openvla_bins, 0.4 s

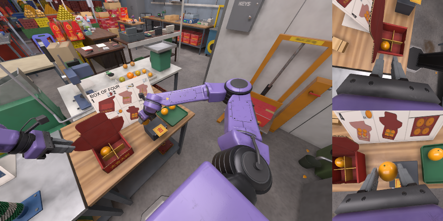R -127 49 661, -36 41 84, 66 -53 54, 54. L -412 153 470, 35 37 86, 70 51 -50, 24. Base. Head -38 46. Camera 1479, 0 -69 -72

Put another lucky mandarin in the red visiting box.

65 159 104 133 129 135 140 128 128 128 128 128 128 65 128 128 128 128 128
